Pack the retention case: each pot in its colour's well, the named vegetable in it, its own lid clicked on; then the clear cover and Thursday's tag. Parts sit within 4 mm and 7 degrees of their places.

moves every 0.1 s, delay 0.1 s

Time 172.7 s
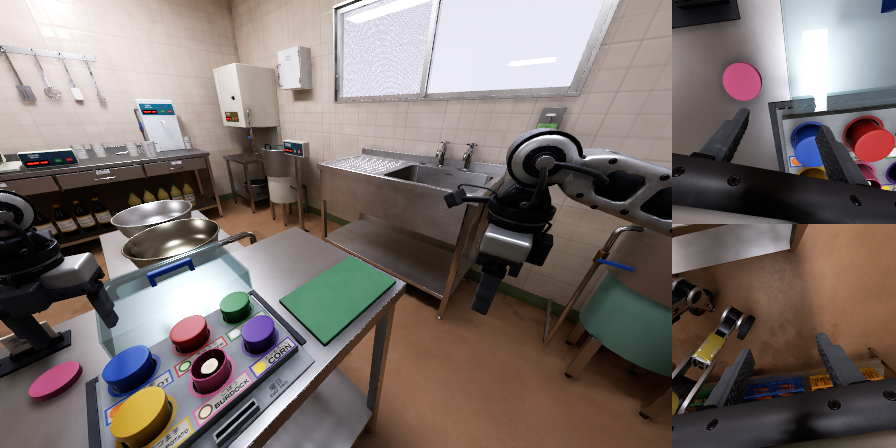C527 R560570318500600500566500575069e615536277 L388586311500600500588500547074e371538240

L470526491500496500500
L483524495
L493517498500499501500
L498509499
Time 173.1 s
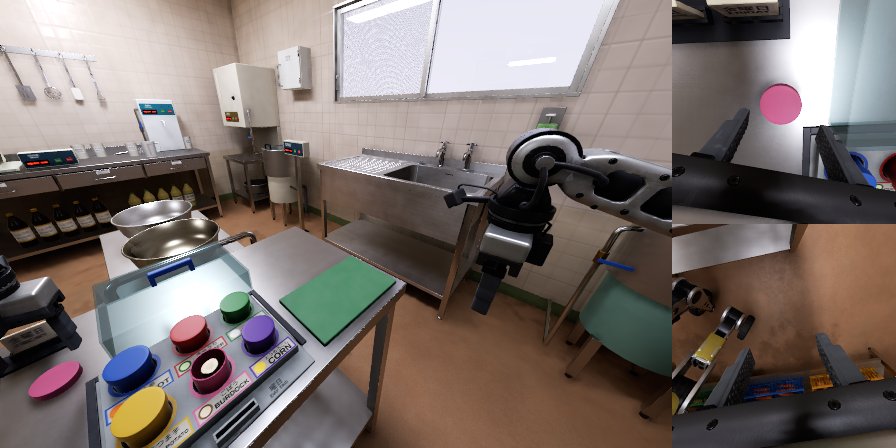C527 R560570318500600500566500575069e615536277 L377596308500600500586500552074e370540236

hold
hold
hold
L501507500
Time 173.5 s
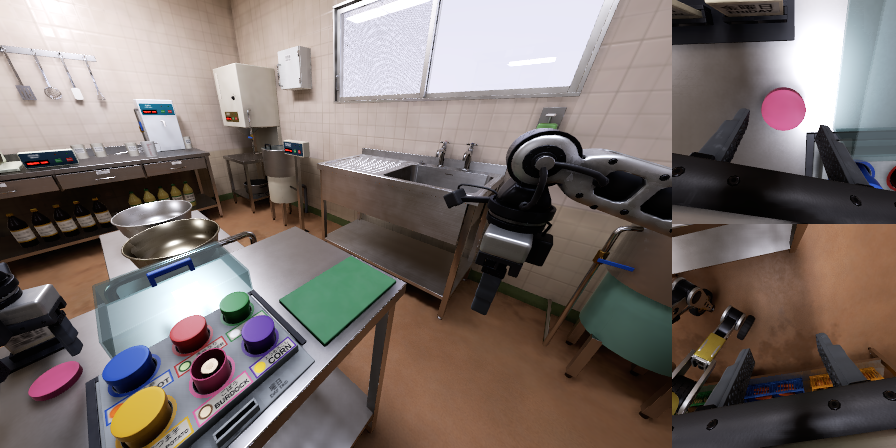C527 R560570318500600500566500575069e615536277 L377597308500600500585500552074e370540236

L501515500
L500522499
L500525499
L500520500
